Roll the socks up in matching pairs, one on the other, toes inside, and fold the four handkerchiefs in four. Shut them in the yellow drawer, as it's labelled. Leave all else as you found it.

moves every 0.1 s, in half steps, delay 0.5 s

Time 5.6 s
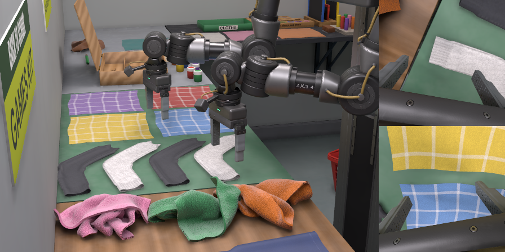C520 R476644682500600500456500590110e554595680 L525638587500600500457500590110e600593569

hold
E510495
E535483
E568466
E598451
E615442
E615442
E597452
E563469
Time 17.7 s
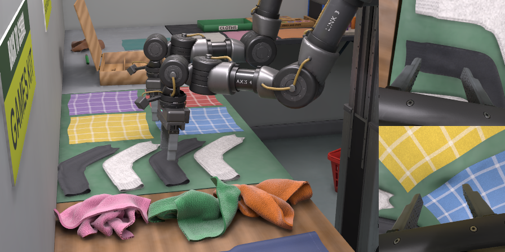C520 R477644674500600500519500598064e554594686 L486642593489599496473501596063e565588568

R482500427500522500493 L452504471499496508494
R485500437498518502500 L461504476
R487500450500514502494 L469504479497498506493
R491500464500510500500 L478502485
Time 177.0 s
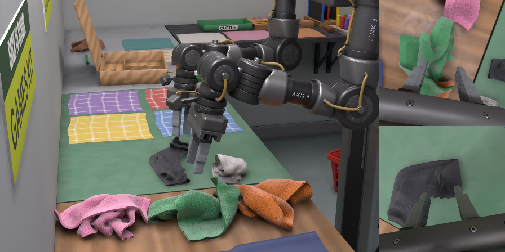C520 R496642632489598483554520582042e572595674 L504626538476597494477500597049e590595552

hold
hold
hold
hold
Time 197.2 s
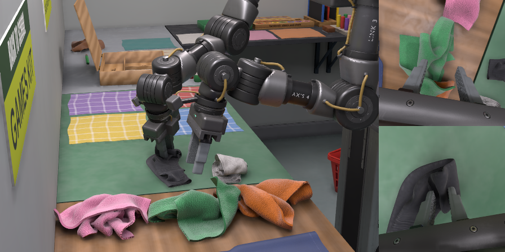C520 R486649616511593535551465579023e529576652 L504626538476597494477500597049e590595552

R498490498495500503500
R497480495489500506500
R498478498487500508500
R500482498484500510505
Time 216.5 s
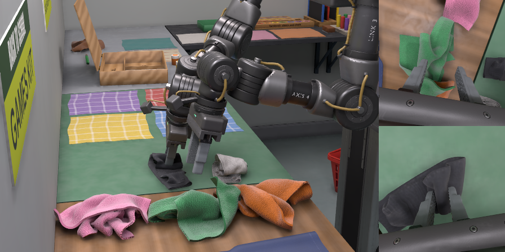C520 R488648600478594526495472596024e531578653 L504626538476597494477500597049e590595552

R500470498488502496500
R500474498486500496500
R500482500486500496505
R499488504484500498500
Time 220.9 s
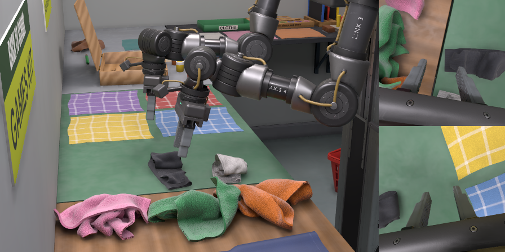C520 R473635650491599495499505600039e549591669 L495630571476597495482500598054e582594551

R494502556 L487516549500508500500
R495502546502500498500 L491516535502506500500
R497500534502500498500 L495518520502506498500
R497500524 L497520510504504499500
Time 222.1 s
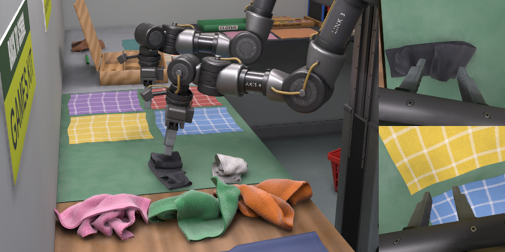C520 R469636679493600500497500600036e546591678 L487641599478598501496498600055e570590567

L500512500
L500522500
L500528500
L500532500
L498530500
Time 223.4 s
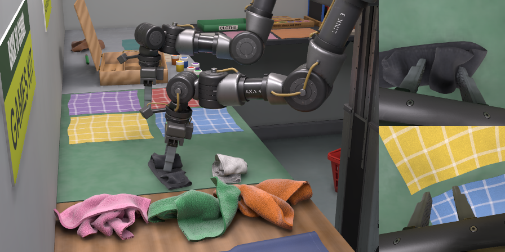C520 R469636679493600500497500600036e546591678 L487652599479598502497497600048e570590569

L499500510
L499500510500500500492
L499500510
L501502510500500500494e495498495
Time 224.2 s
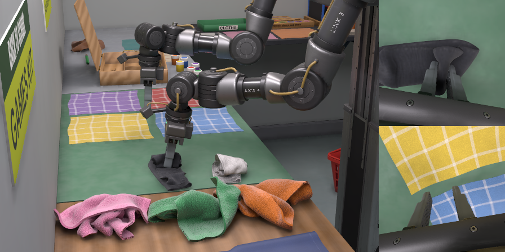C520 R470636679493600500497500600036e546591678 L487652602479598502497497600015e569590571

L500500502
hold
hold
hold
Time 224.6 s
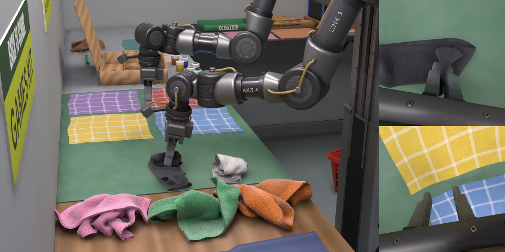C520 R470636679493600500497500600036e546591678 L487652604479598502497497600009e568590569

hold
Le492498485
Le484496473
Le480494471
Le479494477
Le475490476
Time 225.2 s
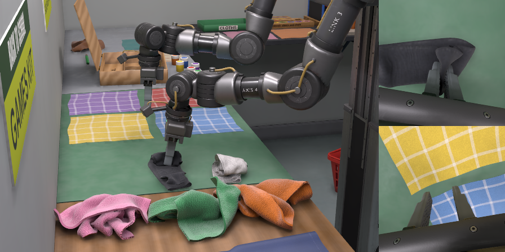C520 R470636679493600500497500600036e546591678 L487652604479598502498497600009e568590569

Le473488478
L500500500502500498500e474490482
L500498502e485494492
L500492502
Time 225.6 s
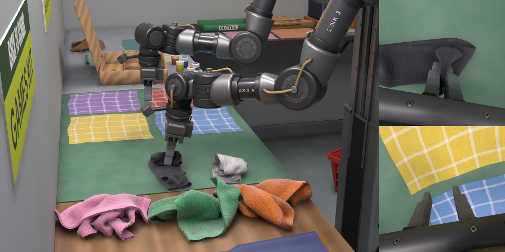C520 R469636679493600500497500600036e546591678 L487652604479598502498498600009e566589565

L499488504504502501500
L499484506506504501500
L499482508506506501500
L501482510506506499500
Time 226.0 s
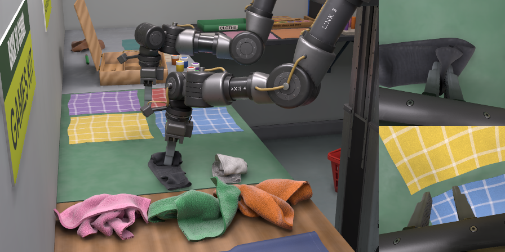C520 R470636679493600500497500600036e546591678 L487652604479598503498497600009e560587561

L500484512506508499500
L500486512506508499500
L500490512508510499500
L502492516510514499500
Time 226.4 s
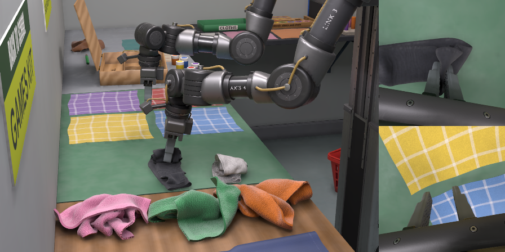C520 R470636679493600500497500600036e546591678 L487650605479598506500494600008e561587561

L503492521510516497500
L505492523512520498500
L507492523512522498500
L507492523512520498500e484492510
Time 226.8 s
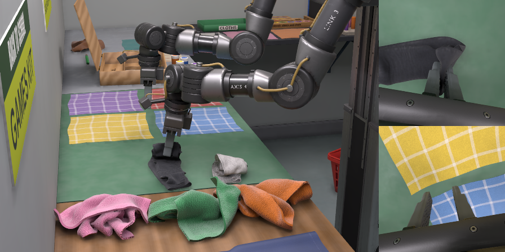C520 R469636679493600500497500600036e546591678 L487646607480597511505490599008e562587563

L507494521512518498500e477490503
L504496517510516497500e480490501
L504498513508514497500e486492502
L503498510506508499500e488492498
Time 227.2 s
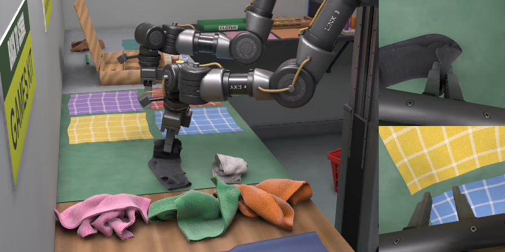C520 R469636679493600500497500600036e546591678 L487645612484596522519481596008e562587568

hold
hold
L500498498500502500500
hold
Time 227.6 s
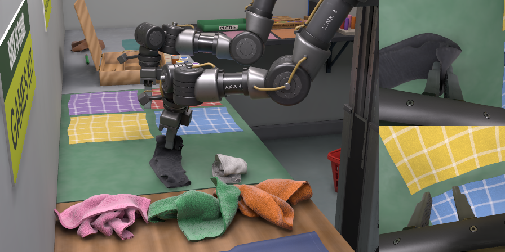C520 R469636679493600500497500600036e546591678 L488644616488595530528474593008e559586568

L500500500
hold
L500502500502500498500
L500502498506500499500
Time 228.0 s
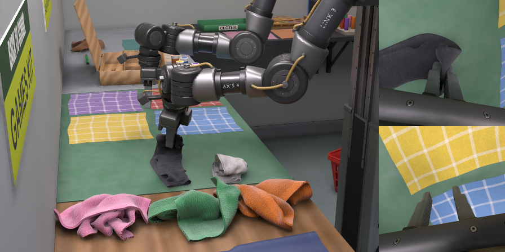C520 R470636679493600500497500600036e546591678 L489644617489594532530473591008e557585568

L498504498510498497500
L499508496515498496500
L497510495519498495500
L497512493521498493500
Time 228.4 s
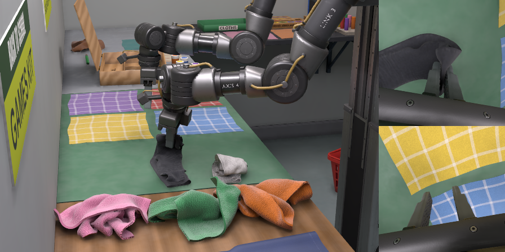C520 R469636679493600500497500600036e546591678 L489644616489594532531473591008e557585568

L495512493523496493500
L495512493523496493500
L497512492521496493500
L497512492519498495500
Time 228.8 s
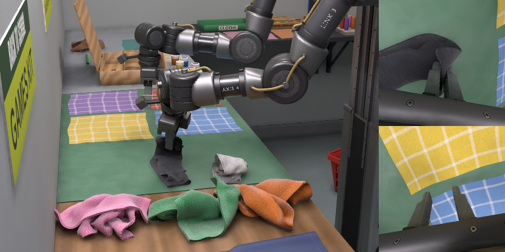C520 R470636679493600500497500600036e546591678 L488645616491592539529465589008e557584567

L497508493515498496500
L497506495510498497510
L499504496
L499502496502500498509
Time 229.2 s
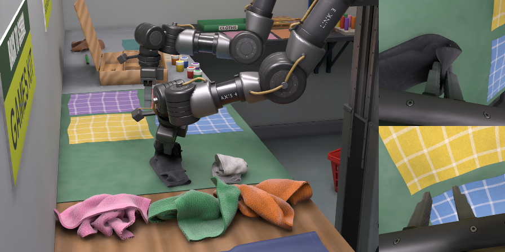C520 R469636679493600500497500600036e546591678 L487648614494584554524449582008e553583564

L499502496
L499502494500500500509
hold
L500500498
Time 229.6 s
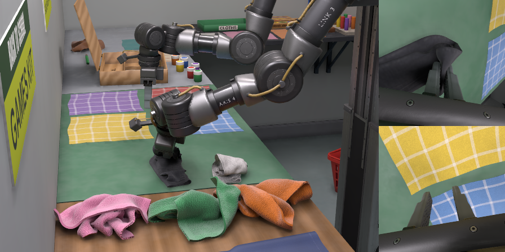C520 R469636679493600500497500600036e546591678 L487649613495580560522442578008e552582562

hold
hold
hold
L500500498
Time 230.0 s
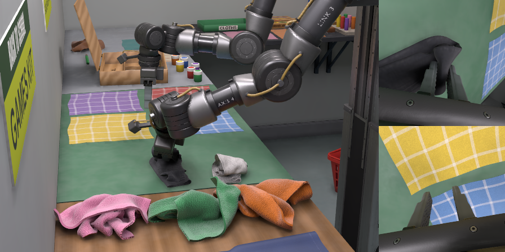C520 R469636679493600500497500600036e546591678 L486650612495579561522442578020e550581561

hold
hold
hold
hold
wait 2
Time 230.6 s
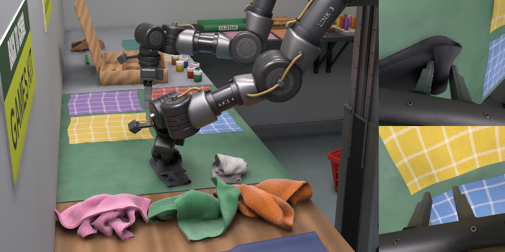C520 R469636679493600500497500600036e546591678 L486650612495579561522442578026e551581561

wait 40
L500496498
L501492494
L502486488
L501482482500500500503
L501476478
L501472476
L503472478
L501474480
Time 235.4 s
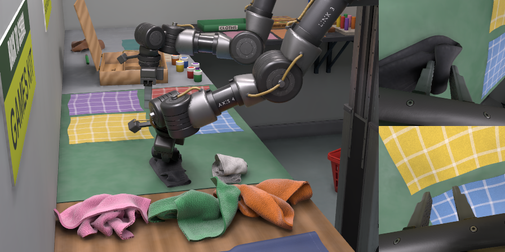C520 R469636679493600500497500600036e546591678 L487648611495579561522442578026e551582560

L500478484
L502482488500500500505
L503488496496500501500
L502492502492500503504
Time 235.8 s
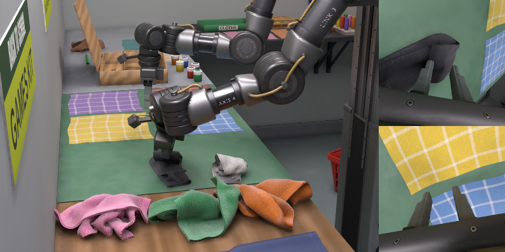C520 R469636679493600500497500600036e546591678 L487644607495580560522442578029e551582559

L501494508483498506500
L501494510475498508500
L500494512475498508500
L499496510477498507504
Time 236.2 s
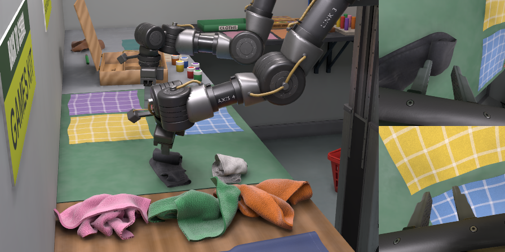C520 R469636679493600500497500600036e546591678 L487639604495580560522443579034e551582557

L499498508479498505500
L501498508479498507500
L501498508479498507500
L501498508481498507504
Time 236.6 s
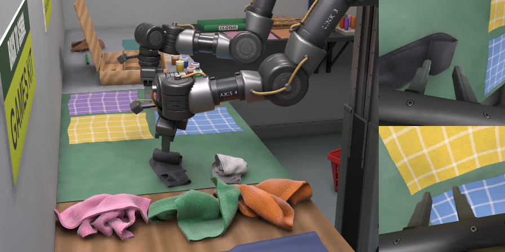C520 R469636679493600500497500600036e546591678 L487638605491587549523454586038e554583560

L501498508481498505500
L501498508479498507504
L499498510475496508500
L499498510473496508504
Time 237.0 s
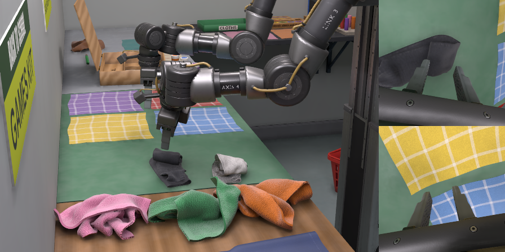C520 R469636679493600500497500600036e546591678 L487638607485593533523471593042e557585564

L501498510477498507500
L501498506483498506500
L500500502
L500500500496500501500
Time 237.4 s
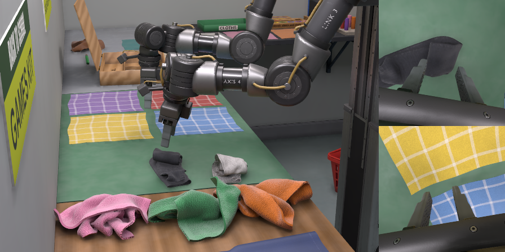C520 R469636679493600500497500600036e546591678 L487637609481596521523484596050e558585565

hold
hold
L500500502498500502500
L499502506493502503500
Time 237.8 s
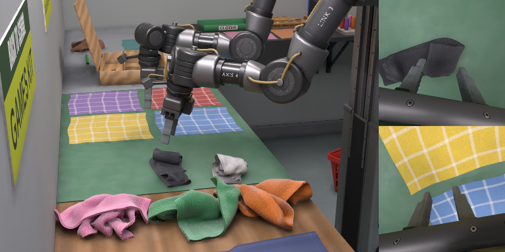C520 R470636679493600500497500600036e546591678 L487637610477597506521500598054e556585564

L499506510485504504500
L500508512479506505500
L500508516475508506500
L502510516473510508503
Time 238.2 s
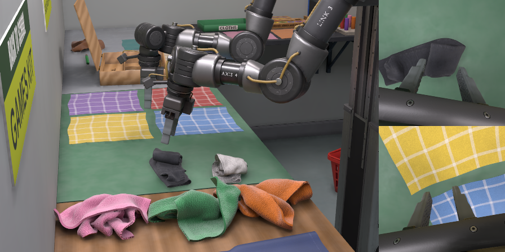C520 R470636679493600500497500600036e546591678 L487637610476597504522501598054e556584564

L502512516472510510500
L502514516473510508500
L500516514473508508500
L500516514477508507500
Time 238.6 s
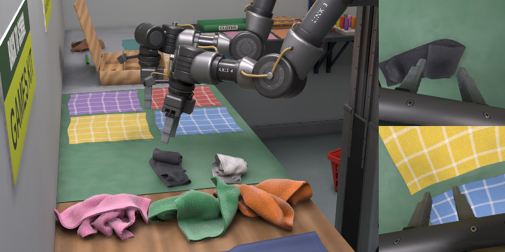C520 R469636679493600500497500600036e546591678 L487638612473596494525513596054e553582563

L501516510483506506500
L499514508490504503500
L500518502494502501500
L500520498
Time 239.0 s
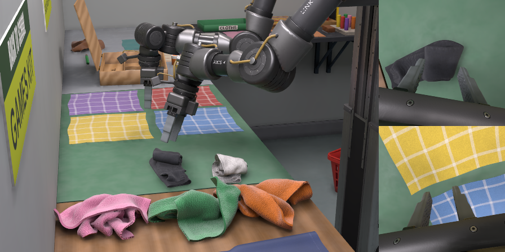C520 R470636679493600500497500600036e546591678 L487641616467592478530533590057e546578566

L501522496
L499524496
L499522496
L499516496500500500493
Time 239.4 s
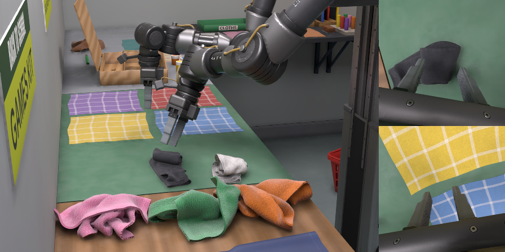C520 R470636679493600500497500600036e546591678 L487645618463587469531544584057e542574572

L499510496
L499508496500500500487
L499510494
L497506495500500500492
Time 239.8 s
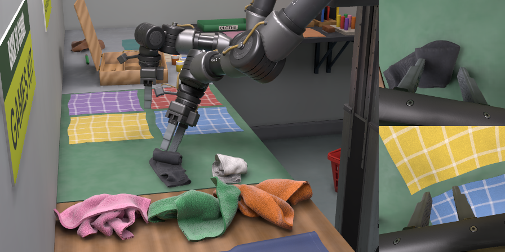C520 R469636679493600500497500600036e546591678 L487650617462587468532544584057e541573574

L497508495
L496504497500500500495
L497506495
L497504495500498502494
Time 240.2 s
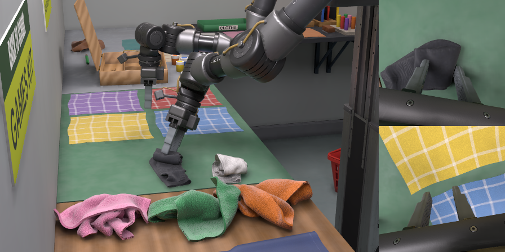C520 R470636679493600500497500600036e546591678 L487651616462587468532544584044e541573574

hold
L497500495500500502495
L495500493
L497498493500500500493
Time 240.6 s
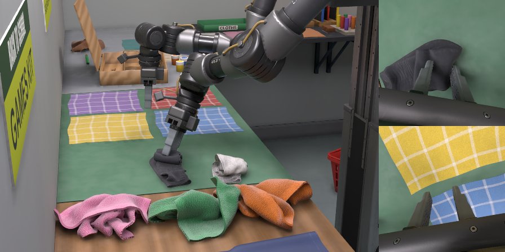C520 R470636679493600500497500600036e546591678 L487652616463587468532544584030e541573574

L499498494
L499498496500500500495
L499498496
hold
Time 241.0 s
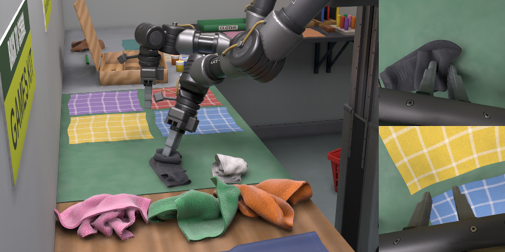C520 R470636679493600500497500600036e546591678 L486652615462587468532545584019e541573574

hold
hold
L500498500
hold
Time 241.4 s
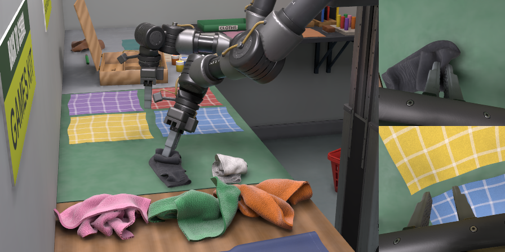C520 R470636679493600500497500600036e546591678 L486652614462587468532545584008e541573572

hold
hold
hold
hold
hold
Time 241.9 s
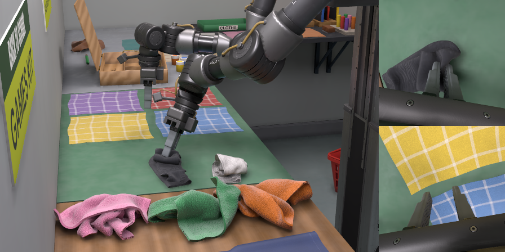C520 R469636679493600500497500600036e546591678 L485652614462587468532545584008e541573572

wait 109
L500498498504498499500
L501494496508496497500
L501492494513496496500
L501488492517494494500
L501486492521492493500
L501484490523490493500
L501484490523490493500
L502486488523490493500e518516474
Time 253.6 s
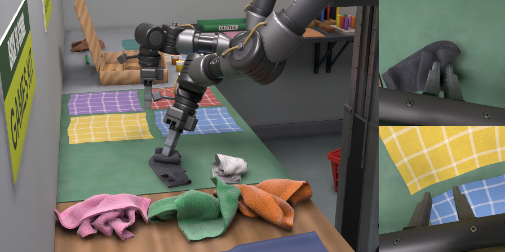C520 R469636679493600500497500600036e546591678 L485651613464589471531541586008e542574569

L501486490523490493500
L502486488521488495500
L502486488523488495500
L504486488523486495500
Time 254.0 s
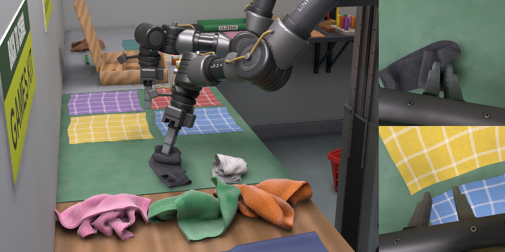C520 R469636679493600500497500600036e546591678 L486648612469594482527526593008e546578563

L504486486523486495500
L502486486523486495500
L502488486525486494500
L502490486525486494500
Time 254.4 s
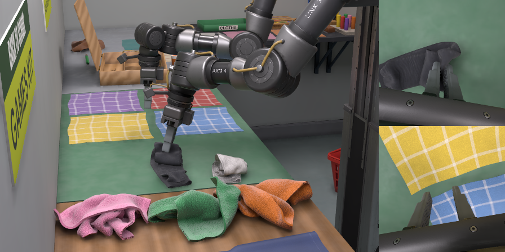C520 R469636679493600500497500600036e546591678 L486645610474596494522512597008e549580560

L504492486523486495500
L504496486523486497500
L502498486520486499500
L502500486522486501500
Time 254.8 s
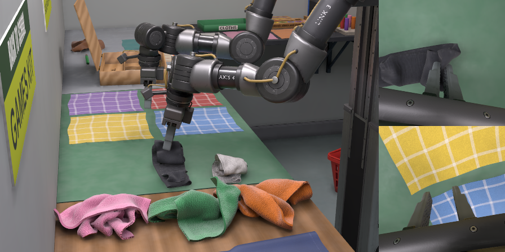C520 R470636679493600500497500600036e546591678 L487642607477597507512495599008e555584558

L504500486522486501500
L504502486522486501500
L504502486520486503500
L504504484520486503500
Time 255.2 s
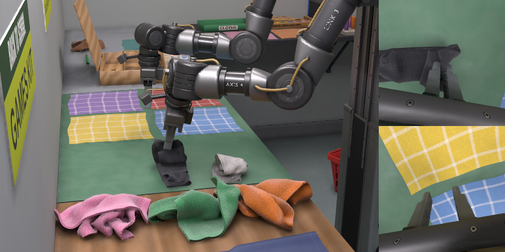C520 R469636679493600500497500600036e546591678 L487641604479595523501476597008e561587558

L504504486520486503500
L504504486520486503500
L504504488518486503500
L504506488518488503500
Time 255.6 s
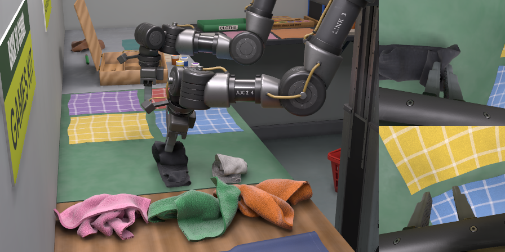C520 R469636679493600500497500600036e546591678 L488641602476591534493464593008e565589556

L503508490518490503500
L503512490518492505500
L503516490516492504500
L505518491514492504500
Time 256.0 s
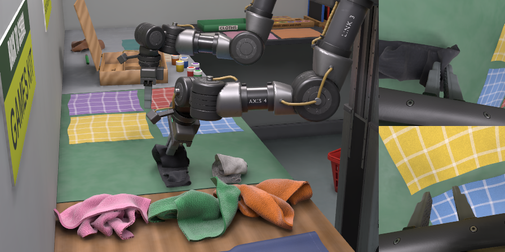C520 R470636679493600500497500600036e546591678 L488642599470585543485451586008e571591553

L503516492512494504500
L501512494508496503500
L500506498504496501500
hold
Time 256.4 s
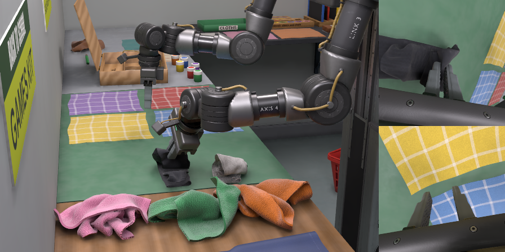C520 R469636679493600500497500600036e546591678 L489644596464578552480439577008e578593552

L500500500500500500500
hold
hold
hold
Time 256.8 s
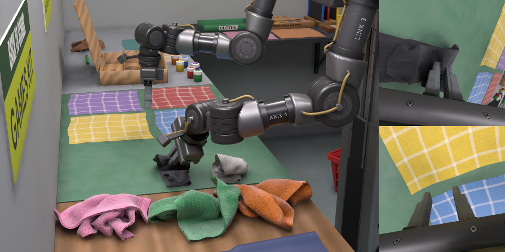C520 R470636679493600500497500600036e546591678 L490646595461573556478434572008e580593551

L500500498502500500500
L503500496
L503500492504500501500
L503502490504500501500
L501502490504500501500
L501502492504500503504
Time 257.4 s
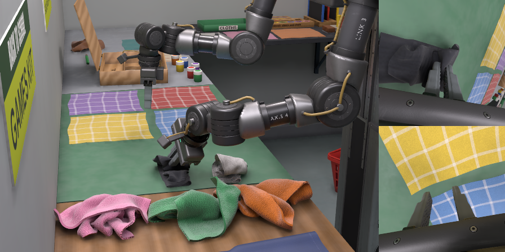C520 R470636679493600500497500600036e546591678 L490647595460573556478434571008e580593551

L501502494
L503504496500500500507
L501502496
L501502496500500500508
